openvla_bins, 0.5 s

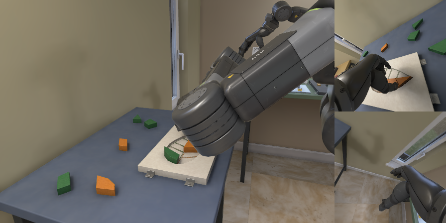R 404 -260 1108, 3 94 33, -76 -19 62, 96, tips 15 -12 123, 21 106 124, 4 106 125, -13 107 122, -28 104 102. L 69 48 718, 1 94 34, 100 -1 1, 31, tips 15 -15 124, 15 -79 125, 6 -44 74, -10 -40 66, -21 -39 59. Camera 1201, -3 -94 -33

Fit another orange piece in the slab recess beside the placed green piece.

128 128 128 128 128 128 255 128 128 128 128 128 128 128 128 128 128 128 128 128 128 128 61 152 65 127 97 117 83 128 128 128 128 128 128 128 128 128 128 128 128 128 128 128
